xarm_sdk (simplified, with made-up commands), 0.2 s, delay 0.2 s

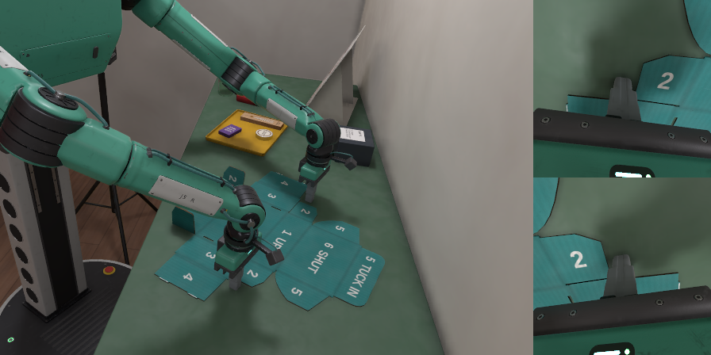R 677 -37 13, -2 1 -100, 5 -100 -1, 0. L 653 362 15, 0 0 -100, 5 -100 0, 0. Base. Camera 1031 -611 731, -40 74 -54, 84 53 11
right.set_servo_cartesian([676.6, -36.7, 13.0, -179.6, 0.9, 3.1])
right.set_gripper_position(0)
left.set_servo_cartesian([652.9, 362.3, 15.4, 180.0, 0.2, 2.9])
left.set_gripper_position(0)
base.move(0.0, 0.0, 0.0)

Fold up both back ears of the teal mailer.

right.set_servo_cartesian([677.1, -36.7, 7.6, -179.6, 0.6, 3.1])
left.set_servo_cartesian([652.9, 363.0, 9.2, 179.9, -0.1, 2.9])
left.set_gripper_position(1)
base.move(-0.2, 0.0, 0.0)
